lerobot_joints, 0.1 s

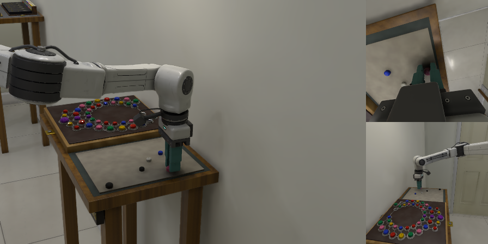R joints 77 87 -103 92 87 -77 33, 787 -361 21, 0 0 -100, -30 -96 0, 17. Torso joints 497. Base. Camera 108 -1163 600, 61 69 -40, 76 -65 4
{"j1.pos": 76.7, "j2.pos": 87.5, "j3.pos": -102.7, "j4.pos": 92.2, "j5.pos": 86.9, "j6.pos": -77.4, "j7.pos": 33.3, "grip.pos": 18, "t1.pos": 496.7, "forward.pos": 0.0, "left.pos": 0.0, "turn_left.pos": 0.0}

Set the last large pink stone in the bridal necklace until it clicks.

{"j1.pos": 76.3, "j2.pos": 88.6, "j3.pos": -101.3, "j4.pos": 93.6, "j5.pos": 87.9, "j6.pos": -78.8, "j7.pos": 36.1, "grip.pos": 0, "t1.pos": 496.7, "forward.pos": 0.0, "left.pos": 0.0, "turn_left.pos": 0.0}
